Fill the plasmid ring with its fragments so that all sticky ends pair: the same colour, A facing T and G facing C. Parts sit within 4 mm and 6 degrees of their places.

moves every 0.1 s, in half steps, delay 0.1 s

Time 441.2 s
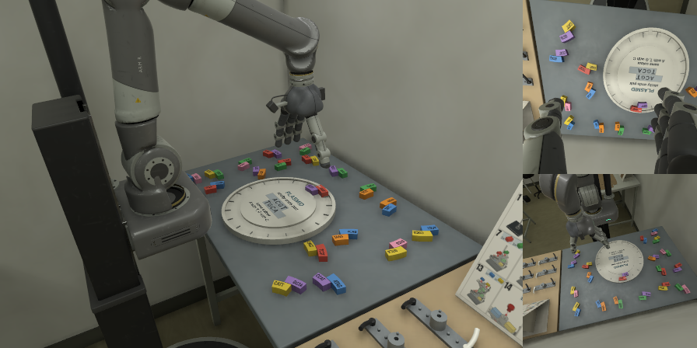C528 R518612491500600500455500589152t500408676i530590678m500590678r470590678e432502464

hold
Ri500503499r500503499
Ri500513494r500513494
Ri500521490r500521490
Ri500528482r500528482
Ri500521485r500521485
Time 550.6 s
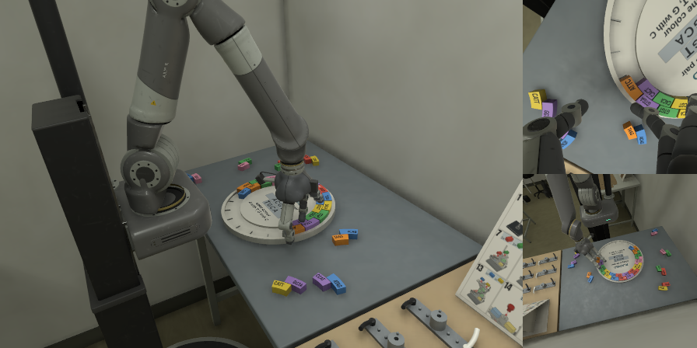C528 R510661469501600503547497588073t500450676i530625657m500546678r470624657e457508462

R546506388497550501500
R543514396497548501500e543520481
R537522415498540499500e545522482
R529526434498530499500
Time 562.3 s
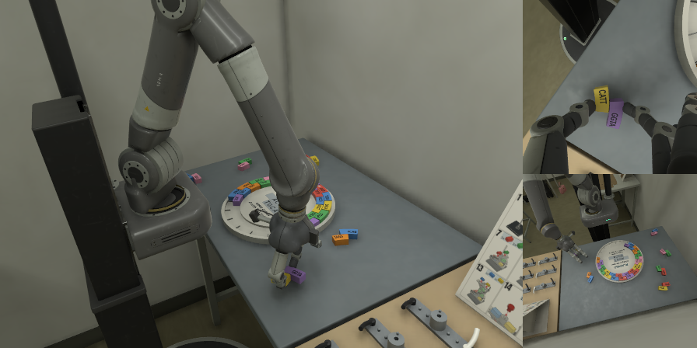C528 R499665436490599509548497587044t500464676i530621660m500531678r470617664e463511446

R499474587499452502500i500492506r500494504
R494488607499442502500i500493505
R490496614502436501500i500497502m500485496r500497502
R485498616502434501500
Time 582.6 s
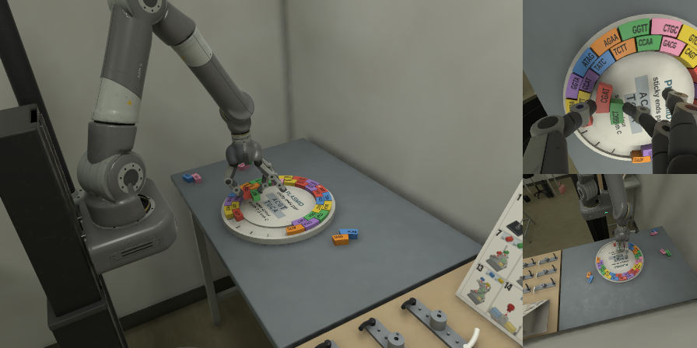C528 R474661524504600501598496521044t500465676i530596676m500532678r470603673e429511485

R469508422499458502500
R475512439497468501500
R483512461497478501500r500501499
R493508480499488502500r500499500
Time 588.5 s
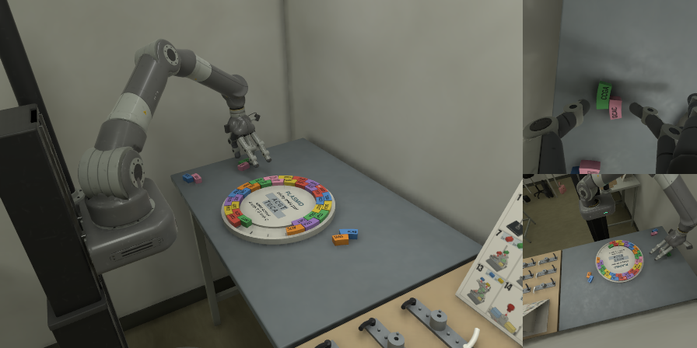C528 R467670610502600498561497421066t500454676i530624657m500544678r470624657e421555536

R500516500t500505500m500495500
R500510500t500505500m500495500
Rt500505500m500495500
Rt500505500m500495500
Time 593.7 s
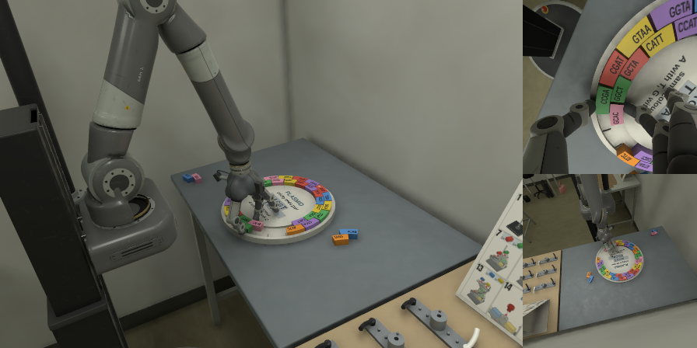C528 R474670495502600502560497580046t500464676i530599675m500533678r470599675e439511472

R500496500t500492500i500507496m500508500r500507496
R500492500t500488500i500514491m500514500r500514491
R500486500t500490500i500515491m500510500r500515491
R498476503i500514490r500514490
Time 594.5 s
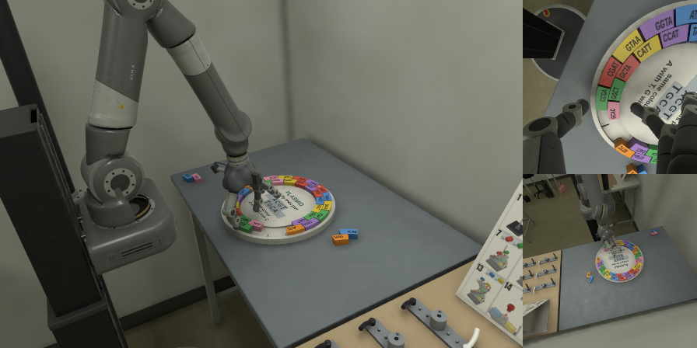C528 R472663498502600502561497579072t500452676i530621660m500547678r470621660e431508470

R445492593499510502500r500501499
R440498601501510503500i500502498r500503497
R439500603502510501500
R437500602502510501500
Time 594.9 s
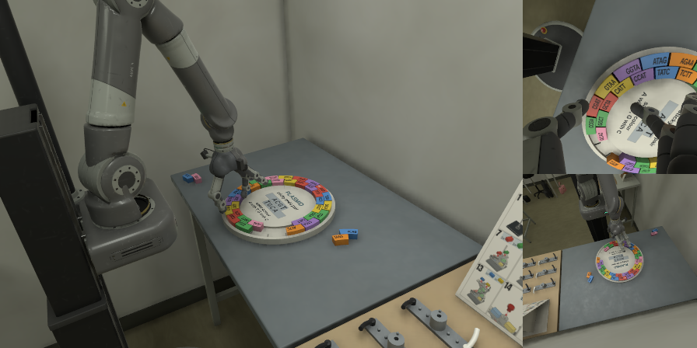C528 R461661517502600501566498575072t500452676i530622659m500547678r470622660e426508476

R436500604502510501500i500503497
R437500602502510501500
R437500602502510501500
R439500603500510500500e472522558
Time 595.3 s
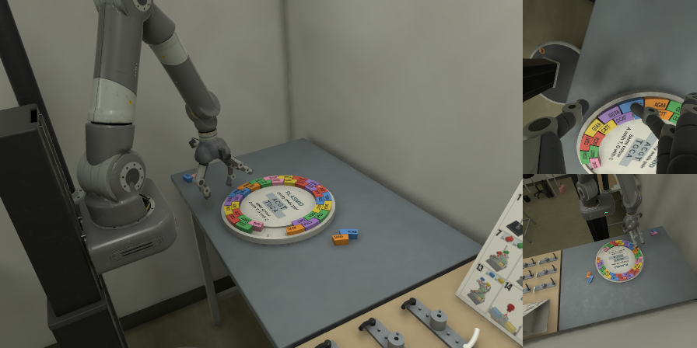C528 R447661540502600501572498569072t500452676i530622659m500547678r470622659e422511488

R439500603501510498500e469524558
R436500604503510499500e473526556
R437502602502510501500e474530557
R442506598502510501500
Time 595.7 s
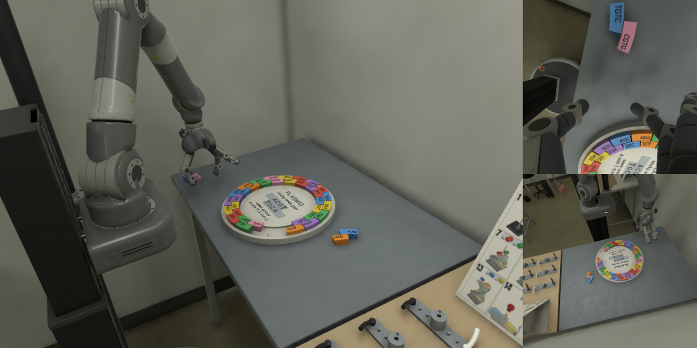C528 R433661563503600501577497563072t500452676i530622659m500547678r470622659e416516501

R445512593502510501500r500504496
R454520577502508501500
R464526558503504499500
R478524538503504499500
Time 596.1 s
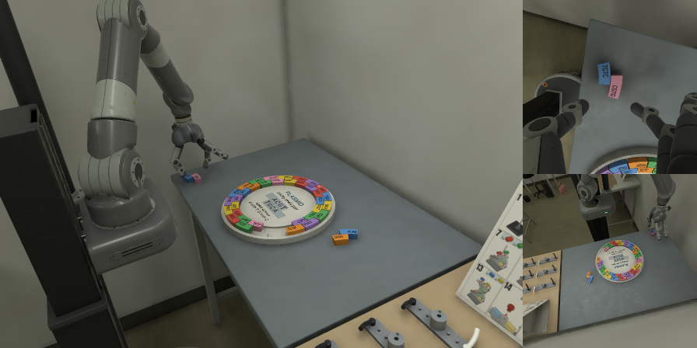C528 R421664583502600500582498557072t500452676i530622659m500547678r470622659e411525513

R487518523
R494510510
R499504502
R500500500
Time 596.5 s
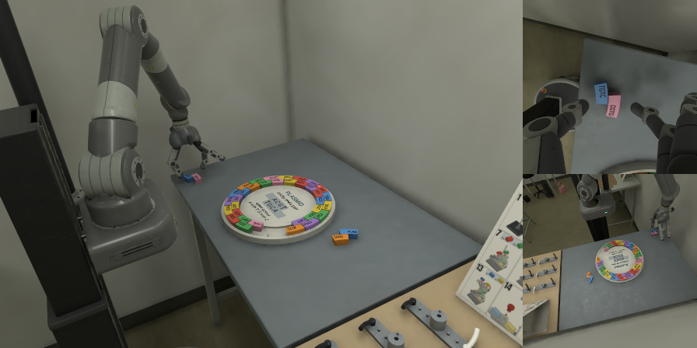C528 R417668589503600501583497556072t500452676i530622659m500547678r470622659e409529519

hold
hold
hold
R499510497t500505500i500502498m500495500r500503498
R498520496
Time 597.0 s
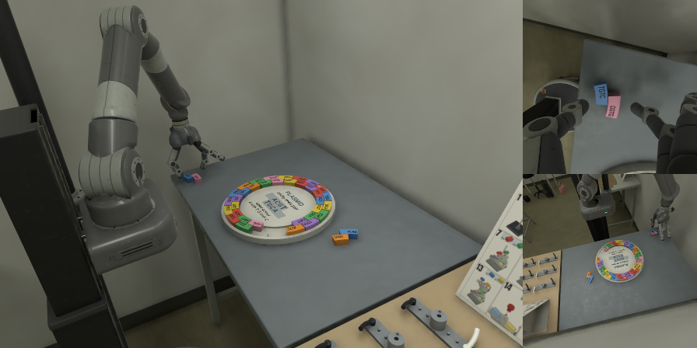C528 R417668589503600501583497556072t500452676i530622659m500547678r470622659e409529518

R497524498500498500500t500505500m500495500
R498522499t500505500i500503497m500495500
R498516499t500505500m500495500
R500508500t500505500m500495500
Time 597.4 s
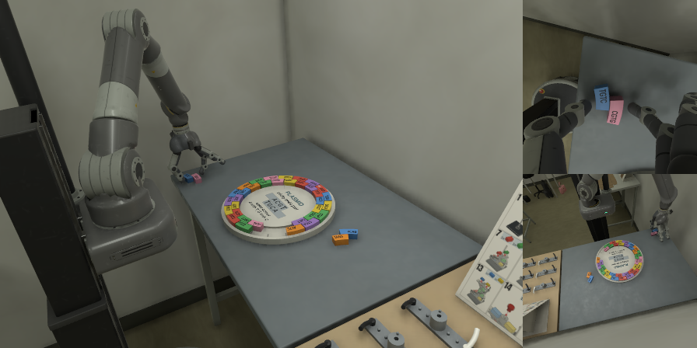C528 R417673589503600501582497557061t500457676i530621660m500541678r470624657e409531521

R500504500t500505500m500495500
Rt500505500m500495500
Rt500505500m500495500
R501498498t500505500m500495500
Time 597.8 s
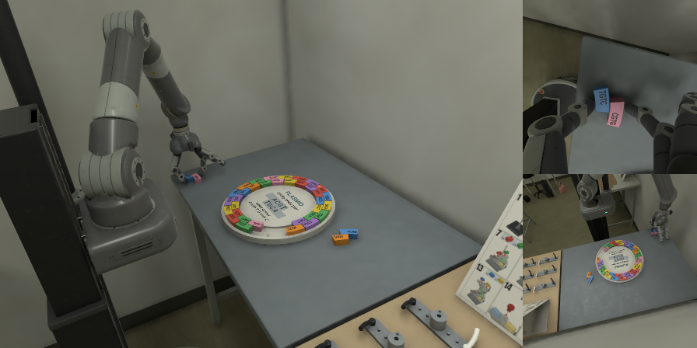C528 R417674589503600501582497557050t500462676i530621661m500535678r470625657e409532521

R500490500t500505500m500495500
R501478498t500502499m500497499
R503464495500504500500t500505498i500501499m500491497r500496504
R507454488500508500500t500509498i500497502m500485496r500493506
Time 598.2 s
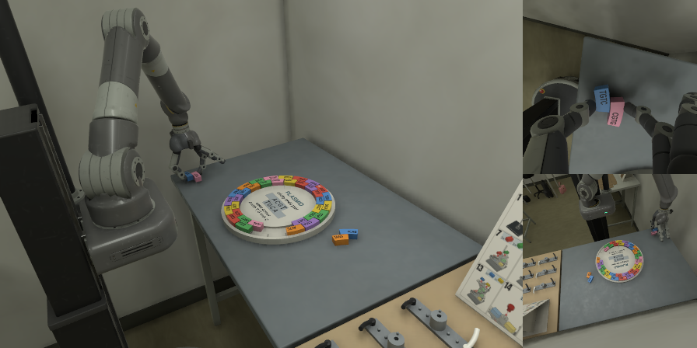C528 R417671588503600501583497556046t500464676i530621661m500534678r470625657e409531520

R520454470500520500500t500510498i500493505m500485496r500493506
R535460451500536500500t500510498i500493505r500492506
R551474428500552500500i500496503m500485496r500492506
R562488411500564500500i500499501r500492506
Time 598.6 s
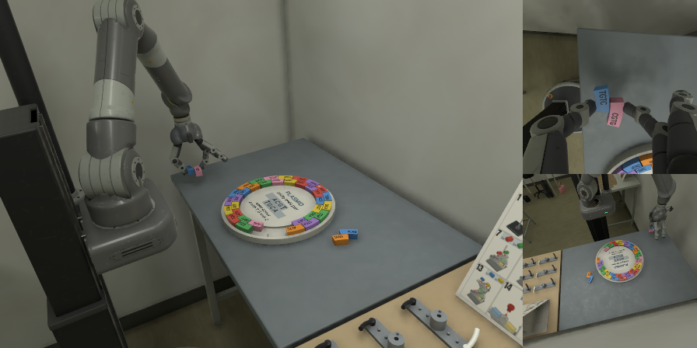C528 R422662580503600501592497538044t500465676i530609670m500532678r470616664e409523512

R567496403499568502500r500492505
R570498402499570502500i500501499r500492505
R571500400498570499500r500492505
R568500401498570499500r500492505
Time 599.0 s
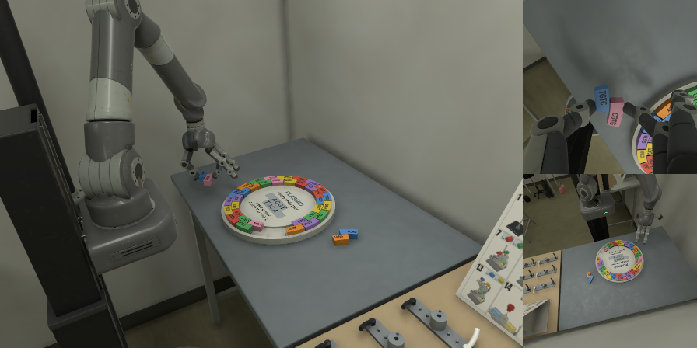C528 R437661559502600500599498486044t500465676i530608670m500532678r470607670e411516502

R568500401498570499500i500497502r500493504
R569500399498570499500i500495503
R570500402498570499500
R568498401500570500500i500498501r500498501
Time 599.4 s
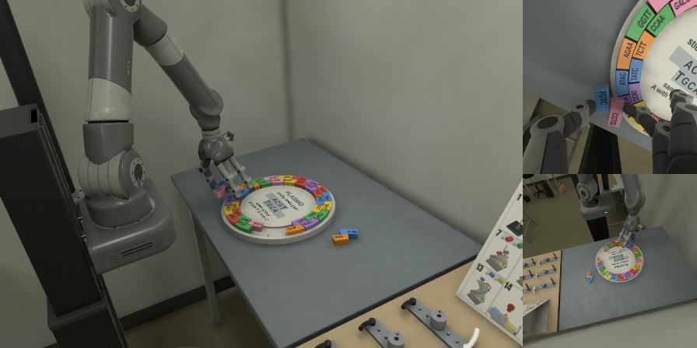C528 R452661537502600499577498437044t500465676i530605672m500532678r470599675e414512494

R568500401500570500500i500498501r500498501
R570500402498570499500
R570500402498570499500
R568500401498570499500i500498501r500499500
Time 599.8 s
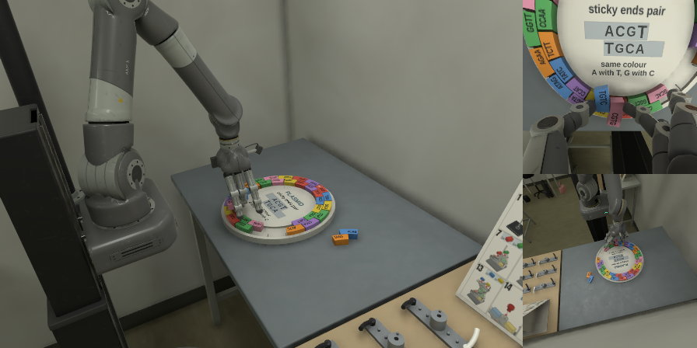C528 R468661515501600498533498406044t500465676i530603673m500532678r470598675e419510488

R565502406498566499500
R558506415498560499500
R548508433498548499500i500498501r500498501
R536510449498536499500
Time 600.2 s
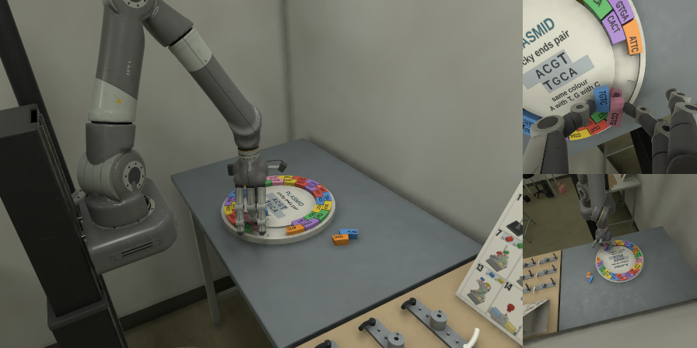C528 R481662495499600498485498401044t500465676i530601674m500532678r470597676e426511486

R523510467498522499500
R512508484498510499500
R506504494498504499500
hold
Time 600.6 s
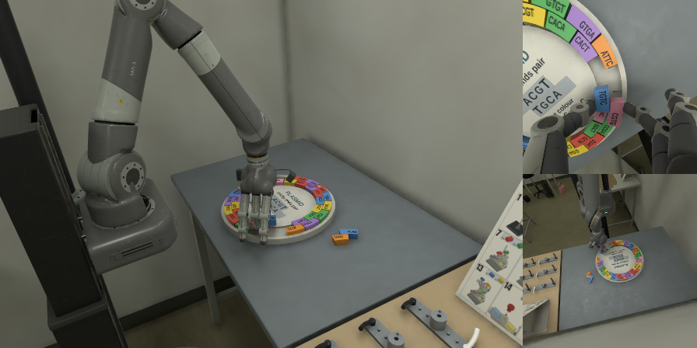C528 R486664489499600498470497405044t500465676i530600674m500532678r470595677e430513487

R500500500
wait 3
R497502501
R496506500500498500500
R496516500
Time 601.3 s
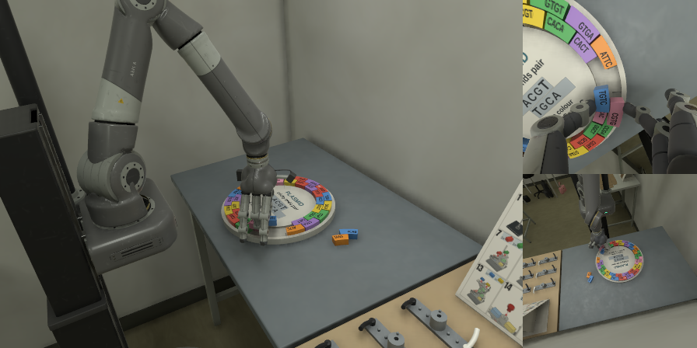C528 R486664489499600497470497405044t500465676i530600674m500532678r470595677e430513488

R498524499
R500524500
R500518500
R500510500
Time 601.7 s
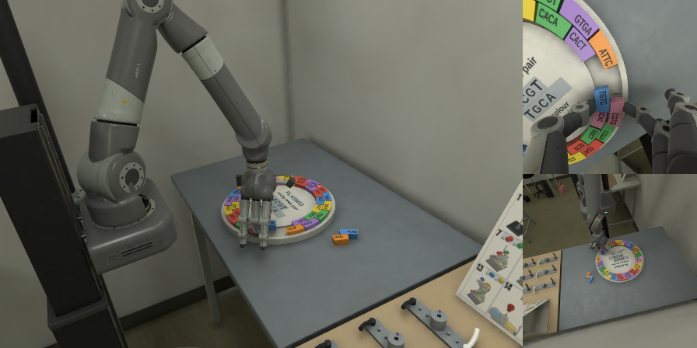C528 R485668489499600497471497404044t500465676i530600674m500532678r470595677e434515490

R500504500
R500504500
hold
R500502500500500500500
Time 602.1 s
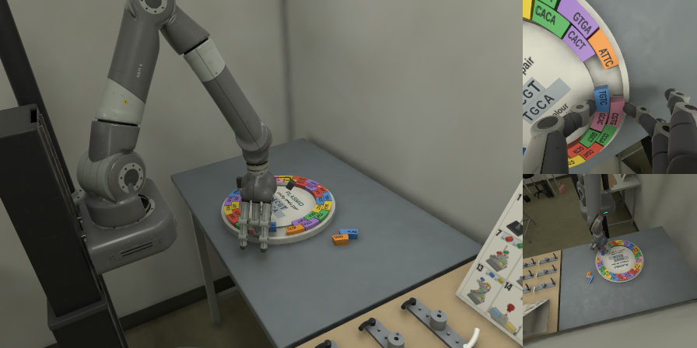C528 R485669489500600498471498404044t500465676i530600674m500532678r470595677e435516490

hold
hold
R500500500
R500498500
hold
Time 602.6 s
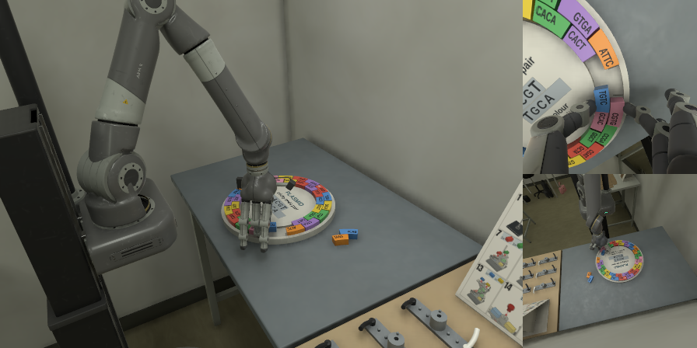C528 R485669489500600498471498404044t500465676i530600674m500532678r470595677e435515490

R503498499
R503502499
R500504500
hold
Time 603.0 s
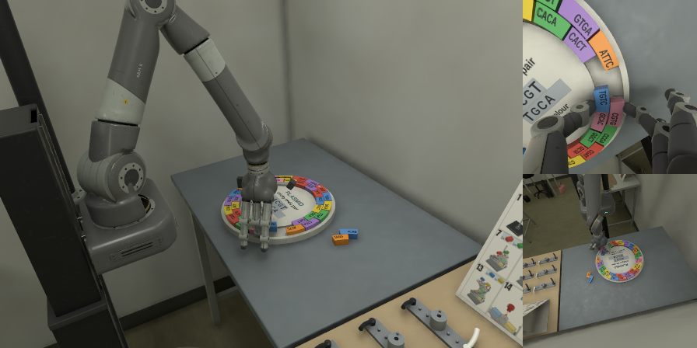C528 R485669489500600498471498404044t500465676i530600674m500532678r470595677e435516490

R500504500
hold
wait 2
Rt500505499m500492498
R500506500t500501500m500499500
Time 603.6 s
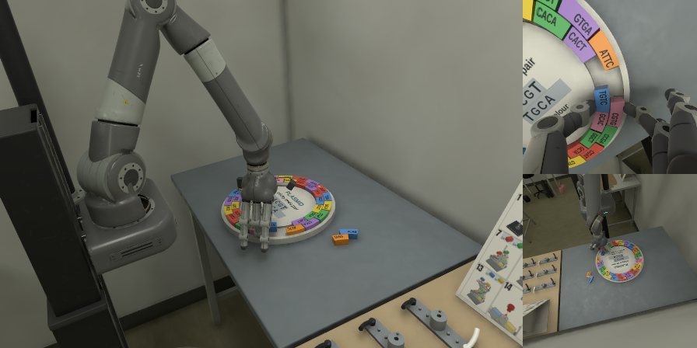C528 R485670489500600498471498404044t500465676i530600674m500532678r470595677e435516490

Rt500498500m500501500
R498504499t500496500m500502500
R498502499t500495500m500502499
R500500500t500490501i500507496m500507500r500509496
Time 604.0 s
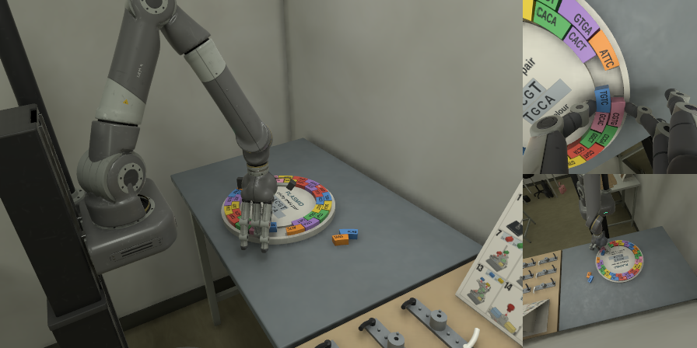C528 R485670489500600498471498404047t500465675i530600674m500535678r470595677e435515490

R500494500t500484501i500514491m500512500r500517491
R500486500t500484500i500515490m500510500r500517490
R505476499t500491500i500514490m500506500r500514491
R515470497500498500500t500498500i500513490r500511492
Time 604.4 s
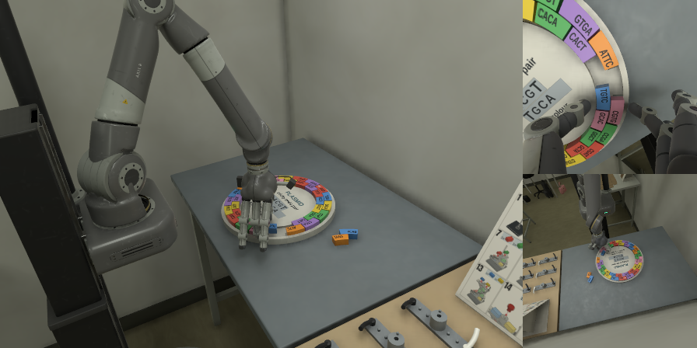C528 R485668489500600498471498404069t500452676i530611668m500545678r470609670e434515490

R536468493500494500500t500502500r500511491
R563472487500492500500i500506495
R591484483500490500500
R610494480499486502500r500505496
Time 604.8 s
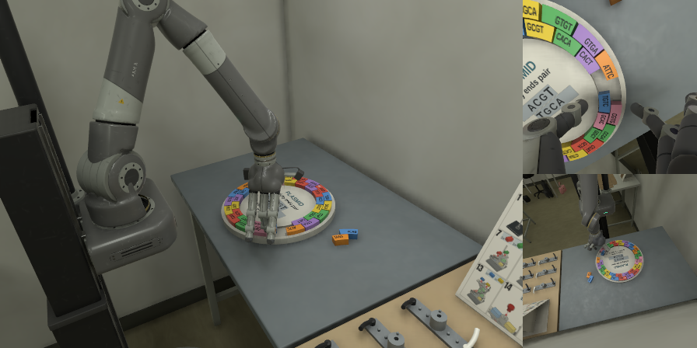C528 R493661487500600498474498403073t500450676i530623659m500546678r470619662e434514487

R620498479499486502500i500501499
R621500477500486500500
R617506477501484498500r500504496
R611512479501486498500
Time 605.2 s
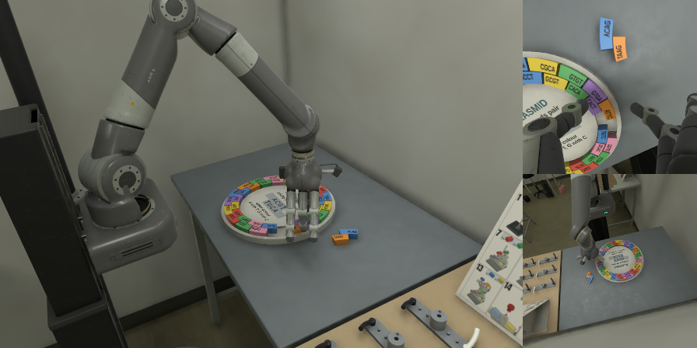C528 R519661483499600497485497401072t500451676i530624657m500546678r470622660e449522490

R593520482501488498500r500503497
R571524488501492498500r500504496
R546522492500494496500r500503497
R525518496
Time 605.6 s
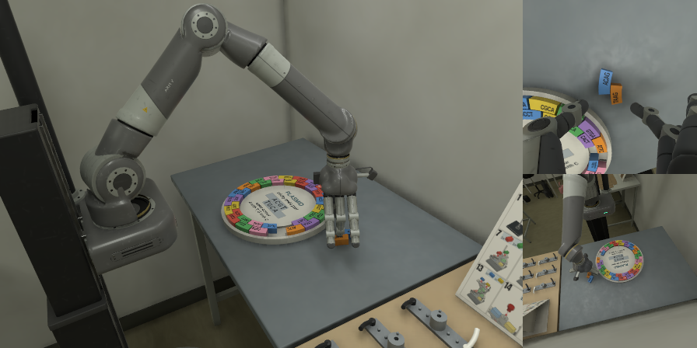C528 R540665479499600497494497400072t500451676i530624657m500546678r470621660e464533489

R510512499
R503506499
R500502500500500500500r500503497
R500500500
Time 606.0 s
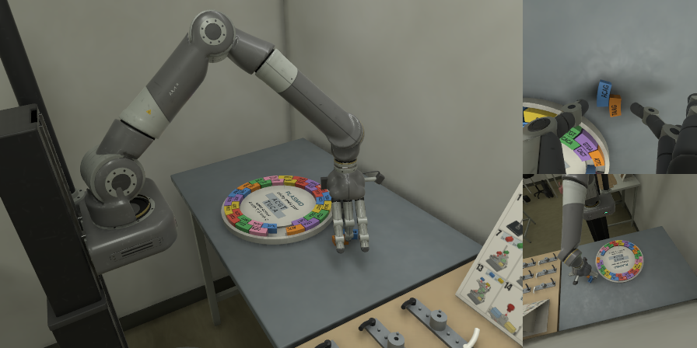C528 R543668478500600497495497400072t500451676i530624657m500546678r470620661e467536489

hold
Rr500503497
hold
Rr500503497
Rt500504500m500496500r500507494
R500510500t500505500m500495500
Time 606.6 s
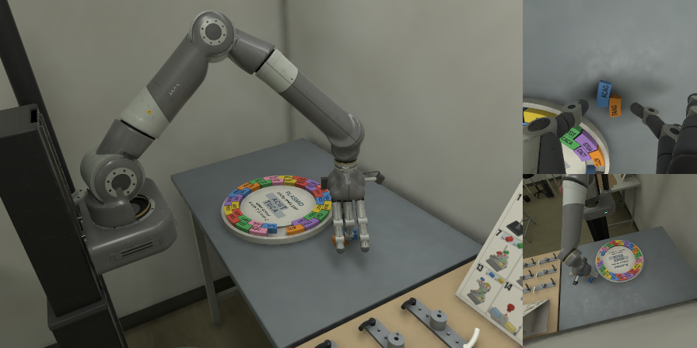C528 R543668478500600497495497400072t500451676i530624657m500546678r470617663e467536489

R497518501t500505500
R497524501t500505500m500495500
R499524502t500505500m500495500r500501499
R500518500t500505500m500495500
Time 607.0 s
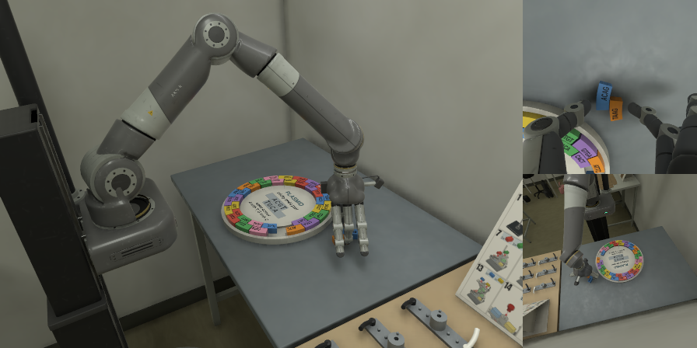C528 R543672478500600497495497400062t500456676i530624657m500541678r470625657e469537490

R500510500t500505500m500495500
Rt500505500m500495500
Rt500505500m500495500
Rt500505500m500495500
